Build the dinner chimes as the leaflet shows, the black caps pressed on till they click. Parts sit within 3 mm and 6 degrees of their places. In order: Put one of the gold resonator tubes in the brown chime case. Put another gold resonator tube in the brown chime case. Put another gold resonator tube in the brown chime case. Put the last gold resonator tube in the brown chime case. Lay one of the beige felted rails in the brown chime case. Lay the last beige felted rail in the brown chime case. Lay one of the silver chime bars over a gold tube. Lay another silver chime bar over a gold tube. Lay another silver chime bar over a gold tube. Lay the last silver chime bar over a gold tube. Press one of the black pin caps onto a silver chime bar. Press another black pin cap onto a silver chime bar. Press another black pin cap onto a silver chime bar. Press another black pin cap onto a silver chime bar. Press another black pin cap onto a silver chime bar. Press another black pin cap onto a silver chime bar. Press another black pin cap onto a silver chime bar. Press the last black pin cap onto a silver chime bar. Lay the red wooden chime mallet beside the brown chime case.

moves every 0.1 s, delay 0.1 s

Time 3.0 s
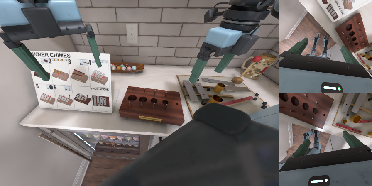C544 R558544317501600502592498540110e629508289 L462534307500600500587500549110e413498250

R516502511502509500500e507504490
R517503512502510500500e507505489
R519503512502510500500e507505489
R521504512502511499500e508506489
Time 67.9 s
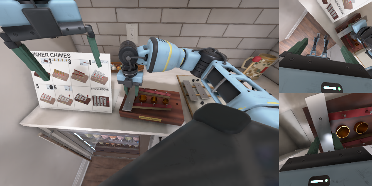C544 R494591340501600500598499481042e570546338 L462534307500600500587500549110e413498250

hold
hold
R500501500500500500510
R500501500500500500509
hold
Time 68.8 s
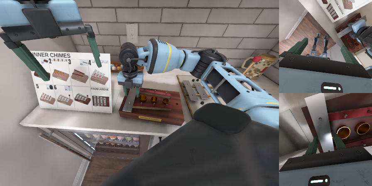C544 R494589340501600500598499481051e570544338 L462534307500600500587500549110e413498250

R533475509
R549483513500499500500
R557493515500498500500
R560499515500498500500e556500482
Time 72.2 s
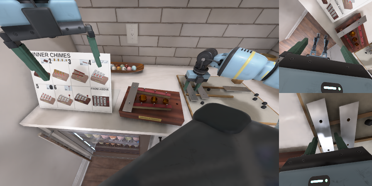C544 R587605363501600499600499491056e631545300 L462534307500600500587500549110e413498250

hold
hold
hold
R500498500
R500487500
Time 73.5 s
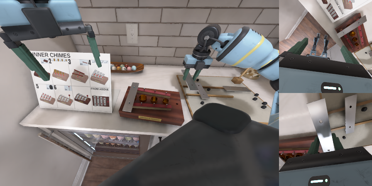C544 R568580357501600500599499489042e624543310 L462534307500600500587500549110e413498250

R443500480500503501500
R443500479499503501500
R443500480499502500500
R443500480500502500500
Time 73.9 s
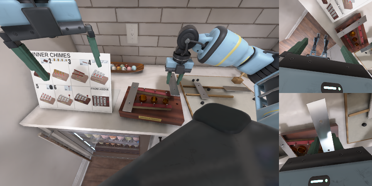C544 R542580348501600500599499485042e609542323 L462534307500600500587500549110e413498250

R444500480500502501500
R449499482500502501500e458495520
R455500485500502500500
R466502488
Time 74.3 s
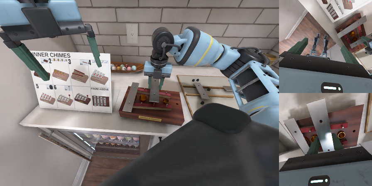C544 R518580341501600500598499482042e590541333 L462534307500600500587500549110e413498250

R477507491
R487511496500501501500
R493514498
R497509499
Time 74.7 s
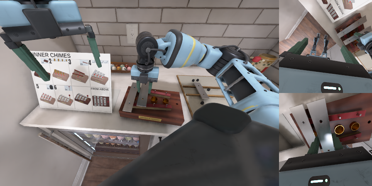C544 R509584338501600500598499480042e584543335 L462534307500600500587500549110e413498250

hold
hold
hold
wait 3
R500503500
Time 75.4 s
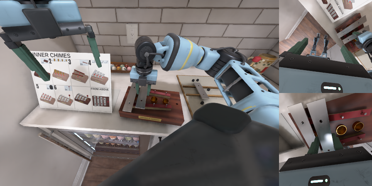C544 R508586338501600500598499480042e584544335 L462534307500600500587500549110e413498250

R500507499
R501508499500499500500
R501507500
R500509500
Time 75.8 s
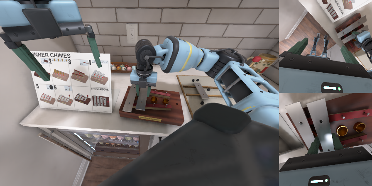C544 R509589337501600500598499481042e585545335 L462534307500600500587500549110e413498250

R500511500
R500507500
hold
hold
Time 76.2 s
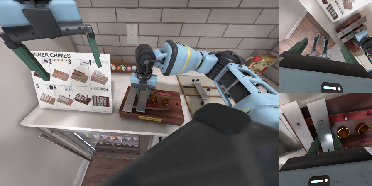C544 R509592338501600500598499481042e585546335 L462534307500600500587500549110e413498250

R500500500500500500510
R500500500500500500509
hold
hold
R500493500
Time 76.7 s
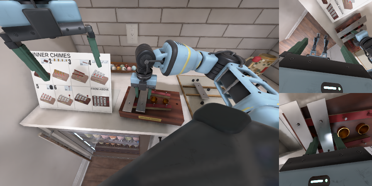C544 R509592338501600500598499481051e585546335 L462534307500600500587500549110e413498250

R501480500
R513474502500502500506
R534477507500504500500
R551486510500508500500e548492482
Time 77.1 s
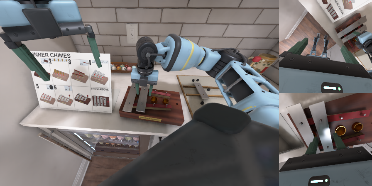C544 R513584338501600500598499479057e591543333 L462534307500600500587500549110e413498250

R559497511499513500500
R561503512499516500500
R561504512499517500500
R561504512499517500500
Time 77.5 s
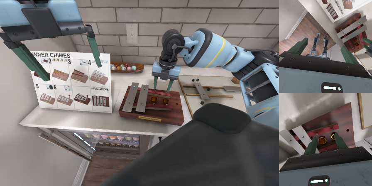C544 R539582343500600500592500460057e614543319 L462534307500600500587500549110e413498250

R561504512499517500500
R561504513499517500500
R561504513499517500500
R561504512499517499500
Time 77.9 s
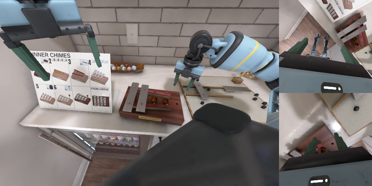C544 R567584348499600498578500437057e630543302 L462534307500600500587500549110e413498250

R560504512499517499500
R560504513499516500500e517500472
R561504513499516500500e513502476
R561504513499517500500e509503482
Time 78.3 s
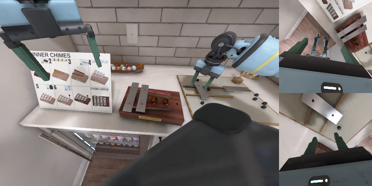C544 R594586352498600496559498420057e637543290 L462534307500600500587500549110e413498250

R561504513500517500500e507499484
R561504513500517500500e505499489
R561503513499517500500e502501495
R561504513499517500500
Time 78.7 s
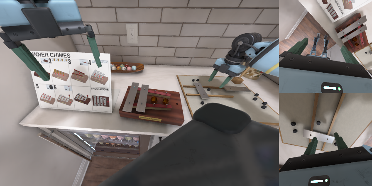C544 R621588357496600496536497407057e639544285 L462534307500600500587500549110e413498250

R561505514499517499500
R558504514500516499500
R553503512500514499500
R548503512500513499500
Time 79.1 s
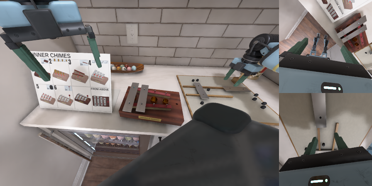C544 R648590362495600495512496401057e637543290 L462534307500600500587500549110e413498250

R541504511500510499500
R533506509500507499500
R521512506
R510515504
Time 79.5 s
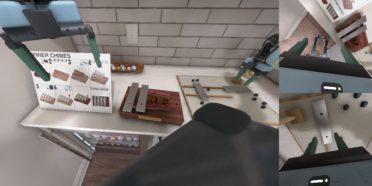C544 R665592365494600495498495400057e632544300 L462534307500600500587500549110e413498250

R504509503
R501503502
hold
hold
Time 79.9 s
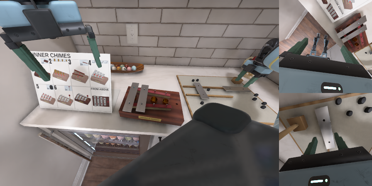C544 R667595366495600495498495400057e631544301 L462534307500600500587500549110e413498250

hold
R499508498501500501500
R498517495503499502500
R498519495
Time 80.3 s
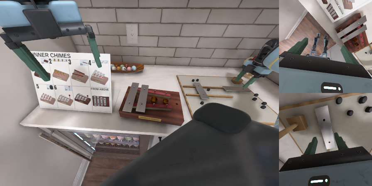C544 R667598365494600497499497400057e633544298 L462534307500600500587500549110e413498250

R498517496501500501500
R499515499
R500512500
R500507500
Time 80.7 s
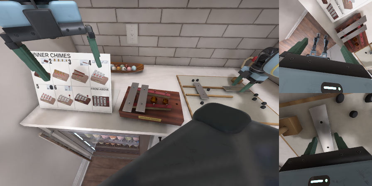C544 R666605364493600498499498400057e634545297 L462534307500600500587500549110e413498250

R500502500501500500500
hold
hold
R500500500500500500477
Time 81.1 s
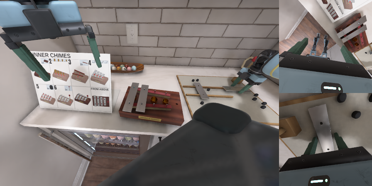C544 R666606364493600499499499400057e634544296 L462534307500600500587500549110e413498250

hold
hold
hold
R500497500
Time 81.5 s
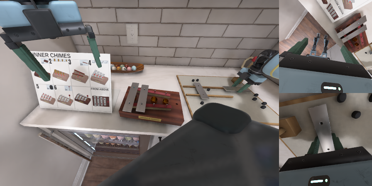C544 R666606364493600499499499400042e634544296 L462534307500600500587500549110e413498250

R500486500
R498474500
R487464497e507498489
R474461493500499500500e511500482
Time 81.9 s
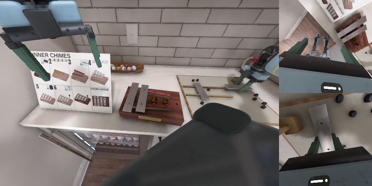C544 R665598363493600499499499400042e635543293 L462534307500600500587500549110e413498250

R462473490500493500500e511498478
R452489488500487500500e510497477
R445496487500484499500e508499481
R441496487500483500500e506500484
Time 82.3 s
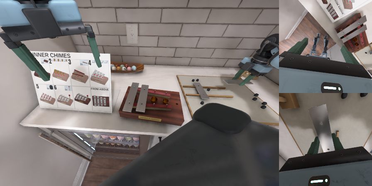C544 R647588359495600499512499401042e640542283 L462533306500600500587500549110e413498250

R440495486500482500500e504499490
R440497485500481500500e501498497
R439498486500481500500e499501502
R439496486500482500500e497502508
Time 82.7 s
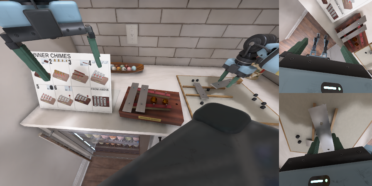C544 R621587354497600498539500408042e641542281 L462534307500600500587500549110e413498250

R439495486500482500500e495502514
R439497486500481500500
R440497486500481500500
R440497486499482500500
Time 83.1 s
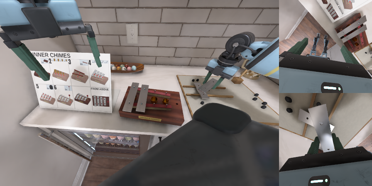C544 R594585349498600499563500422042e638543288 L462534307500600500587500549110e413498250

R440496486500482500500
R440497486500482500500
R440496486500482500500
R440496487500481500500
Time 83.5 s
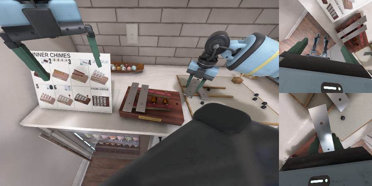C544 R568583343499600499582500442042e629543304 L462534307500600500587500549110e413498250

R441496487501481500500
R442496487501482500500e459498539
R445496487501483499500
R449496488500485499500
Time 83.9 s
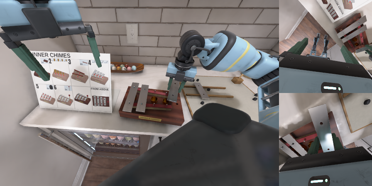C544 R541581338500600500595500468042e612543321 L462534307500600500587500549110e413498250

R459499491500489500500
R471502494
R482508496500498501500
R491513498
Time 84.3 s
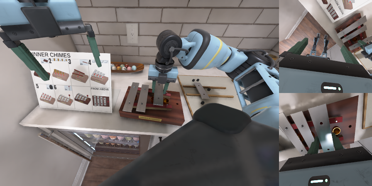C544 R525582335501600500598499480042e599544329 L462533307500600500587500549110e413498250

R496511499
hold
hold
hold
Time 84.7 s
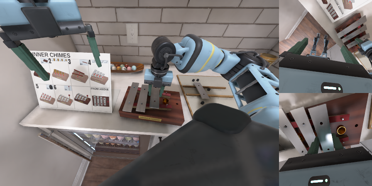C544 R523585334501600500598499481042e598545329 L462533307500600500587500549110e413498250

hold
hold
R500500500
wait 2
R500503500
R500506500
R500506499
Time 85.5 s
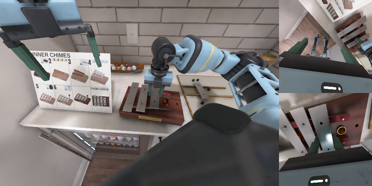C544 R523587334501600500598499481042e599545329 L462533307500600500587500549110e413498250

R500506499
R500506500
R500507500
R500508500
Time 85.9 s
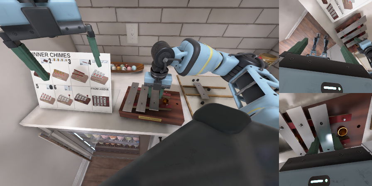C544 R523590334501600500598499481042e599547329 L462533307500600500587500549110e413498250

R500509500
hold
R500501500
hold
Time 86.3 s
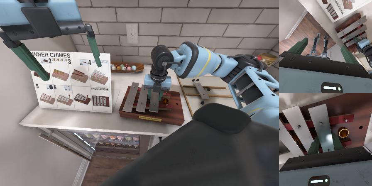C544 R523592334501600500598499481042e599548329 L462533307500600500587500549110e413498250

hold
R500501500500500500510
R500501500500500500509
R500500500
hold
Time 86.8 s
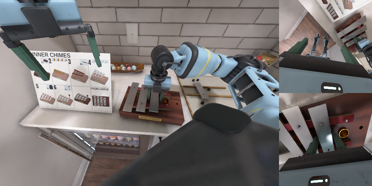C544 R523592334501600500598499481051e599548329 L462533307500600500587500549110e413498250

R500493500e500493500
R501481500
R511475504501500500506
R529478510
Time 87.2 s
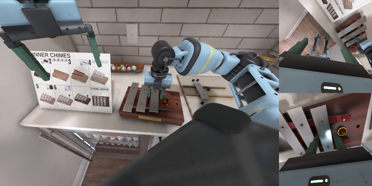C544 R525586335501600501598499481053e601544328 L462534307500600500587500549110e413498250

R545487515500499500500
R553499518499498500500
R555506519499498500500
R555508519500498500500
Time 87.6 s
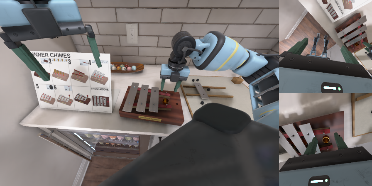C544 R547584342500600500599500484057e618544316 L462534307500600500587500549110e413498250

R555507519500498500500
R556507520500498499500
R556508520500497499500
R555508519500497500500
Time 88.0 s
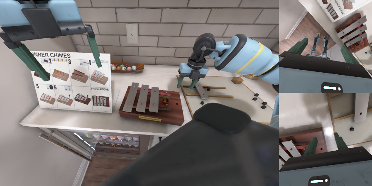C544 R572587350500600499599500487057e631544301 L462534307500600500587500549110e413498250

R555507519501498500500
R554507519501498500500e513499480
R548507517500498500500e508502487
R537506514
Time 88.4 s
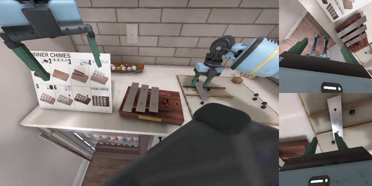C544 R596590358500600499600500491057e636543292 L462534307500600500587500549110e413498250

R525509509500499499500
R515514505
R507513503
hold
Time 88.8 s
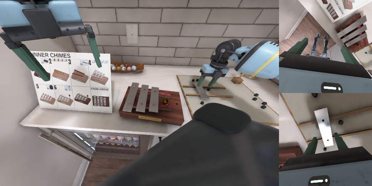C544 R604595360500600499600500491057e637543291 L462534307500600500587500549110e413498250

hold
R499500499
hold
hold
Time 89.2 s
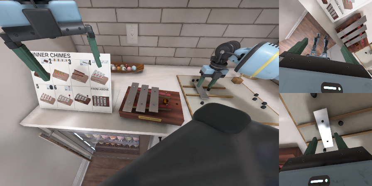C544 R604596360501600499600499491057e637543291 L462534307500600500587500549110e413498250

hold
R500510502
R501520503
R501522503
R500517502
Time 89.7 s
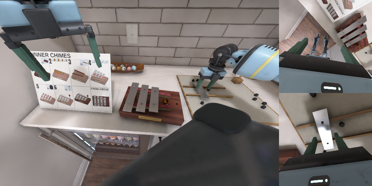C544 R604601361501600499600499492057e637543291 L462534307500600500587500549110e413498250

R500510500
hold
hold
hold
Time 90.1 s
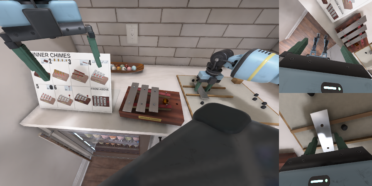C544 R604605361501600499600499492057e636543292 L462534307500600500587500549110e413498250

R500500500501500500477
hold
hold
hold
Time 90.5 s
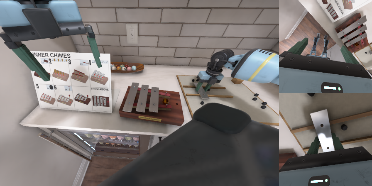C544 R604605361501600500600499491042e637543291 L462534307500600500587500549110e413498250

R500498500
R500486500
R497472499500500500490
R482465492
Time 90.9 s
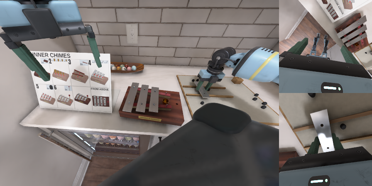C544 R604599361501600500600499491041e637543291 L462534307500600500587500549110e413498250

R465466484500501500500
R453476477499502499500
R446486474499503500500
R443491473500503500500
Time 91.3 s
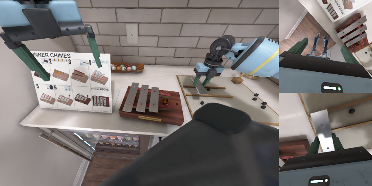C544 R584588352501600500599499489041e635543295 L462534307500600500587500549110e413498250

R442491472499503500500
R442491472499503501500
R443492473500503501500
R445492474500503500500e470500535
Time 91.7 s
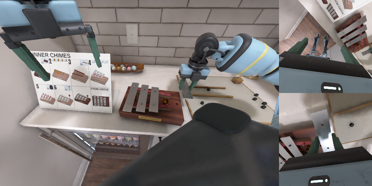C544 R559584341501600501599499484041e626544308 L462534307500600500587500549110e413498250

R449492476499503500500e467498534
R460495481e472498526
R472500487e481498517
R483508492e487501510
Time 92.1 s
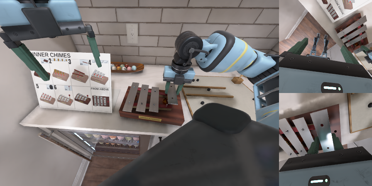C544 R540582333501600500598499481041e614543320 L462534307500600500587500549110e413498250

R491514496
R497510498
hold
R500500500
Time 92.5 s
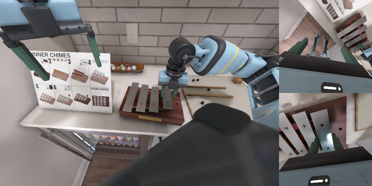C544 R538586331501600500598499481041e613544321 L462533307500600500587500549110e413498250

hold
hold
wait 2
R500503499501500500500
R500506499502500501500
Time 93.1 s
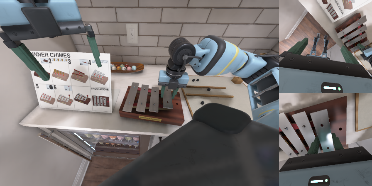C544 R538586331501600501598499481041e613544321 L462533307500600500587500549110e413498250

R501508499
R501508500501500500500
R500510500
R500511500
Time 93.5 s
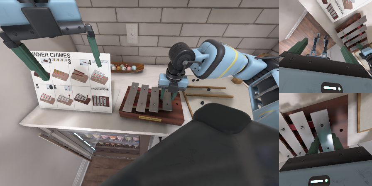C544 R538590331501600502598500481041e614545320 L462533307500600500587500549110e413498250

R500507500
hold
hold
R500501500500500500510
